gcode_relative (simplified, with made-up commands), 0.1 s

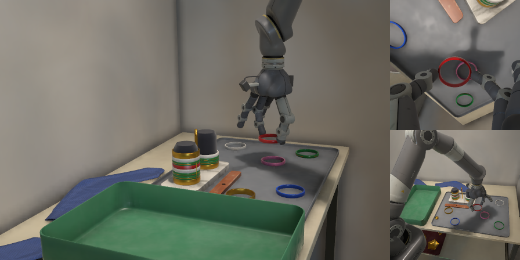R 584 -186 112, 1 -1 -100, 91 -42 1, 64, tips 0 -45 176, 30 111 167, 0 42 178, -30 111 168. Camera -20 888 433, 61 -75 -25, -78 -63 -2

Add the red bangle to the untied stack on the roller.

G91 G1 X15.6 Y15.0 Z9.4 A0.0 B0.0 C1.5 S49.5
